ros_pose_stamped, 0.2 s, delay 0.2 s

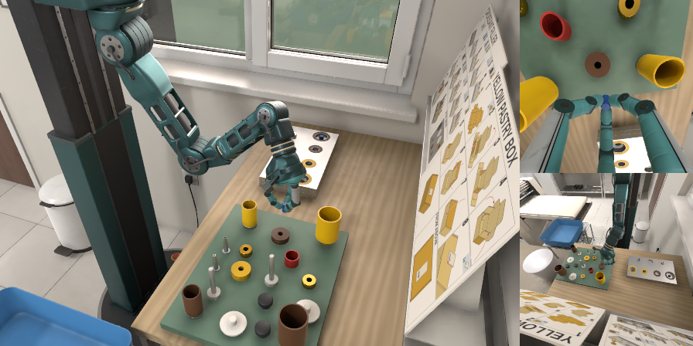R 501 17 93, 1 -1 -100, -82 57 -1, 10, tips 0 -14 152, 11 6 152, -12 7 152. Base. Camera 793 -720 810, -35 71 -61, 90 44 -1
pose: {position: {x: 0.5011, y: 0.0166, z: 0.0927}, orientation: {x: -0.464, y: 0.886, z: -0.005, w: 0.001}}
gripper: {position: 0.0103}
thumb: {thumb_x: 0.0000, thumb_y: -0.0142, thumb_z: 0.1519}
index: {index_x: 0.0108, index_y: 0.0062, index_z: 0.1523}
middle: {middle_x: -0.0118, middle_y: 0.0068, middle_z: 0.1521}
base: {forward: 0.0000, left: 0.0000, turn_left: 0.000}

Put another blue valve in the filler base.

pose: {position: {x: 0.4900, y: 0.1157, z: 0.0927}, orientation: {x: -0.464, y: 0.886, z: -0.002, w: 0.001}}
gripper: {position: 0.0000}
thumb: {thumb_x: 0.0000, thumb_y: -0.0018, thumb_z: 0.1459}
index: {index_x: -0.0052, index_y: -0.0027, index_z: 0.1423}
middle: {middle_x: 0.0043, middle_y: -0.0022, middle_z: 0.1424}
